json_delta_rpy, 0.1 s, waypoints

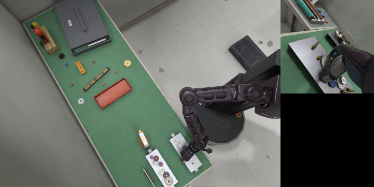R 447 -340 886, 0 0 -100, 91 -40 0, 25, tips 14 13 91, 13 65 92, 5 37 54, -9 35 48, -18 35 43. Base. Camera 483 -618 2234, -24 -8 -97, -29 96 0

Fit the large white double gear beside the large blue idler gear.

{"arm": {"position": {"x": 0.0, "y": 0.0, "z": 6.0}, "rotation": {"roll": 0.0, "pitch": -0.1, "yaw": -0.9}, "grip": 0.38, "thumb": {"thumb_x": -0.6, "thumb_y": -4.6, "thumb_z": 1.6}, "index": {"index_x": 0.0, "index_y": 4.6, "index_z": 0.0}, "ring": {"ring_x": -0.3, "ring_y": -0.7, "ring_z": 0.8}, "little": {"little_x": 0.3, "little_y": 0.1, "little_z": -0.1}}, "base": {"forward": -0.1, "left": 0.5, "turn_left": 0.0}}
